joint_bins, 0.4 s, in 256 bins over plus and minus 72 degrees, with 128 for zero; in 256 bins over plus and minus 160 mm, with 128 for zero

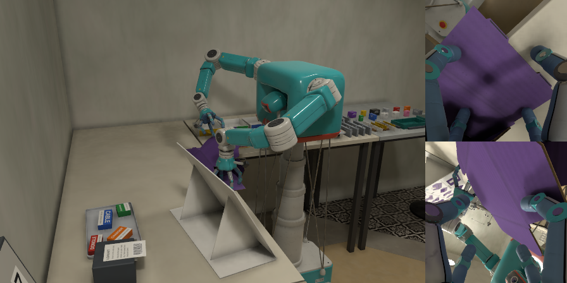R joints 83 76 -114 117 1 31 -16, 350 -171 968, -6 88 -48, -97 6 23, 79, tips 0 -46 123, 44 0 123, 0 46 123, -46 0 123. L joints 64 44 -80 104 71 -76 -15, 405 166 834, 0 0 -100, -1 100 0, 101, tips 0 57 123, 57 0 123, 0 -58 123, -57 0 123. Torso joints 484. Base. Camera 888 1508 1538, -28 -90 -34, -95 31 -1

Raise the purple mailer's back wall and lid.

139 124 129 111 137 142 147 160 128 128 128 129 128 128 128 128 128 128 128 128 128 128 128 128 128 128 128 200 128 128 128 127 128 129 128 129 128 128 128 128 129 128 128 128
